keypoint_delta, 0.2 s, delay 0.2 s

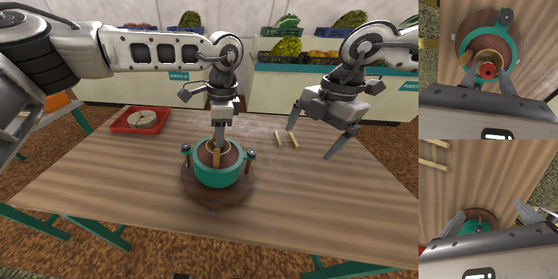R 261 242 279, 0 100 0, 37 0 -93, 110. L 27 259 311, 0 100 0, 0 0 100, 46. Base. Head 3 41. Camera 439, 0 66 75, 100 0 0

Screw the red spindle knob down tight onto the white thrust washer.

L500499500500500459500500539
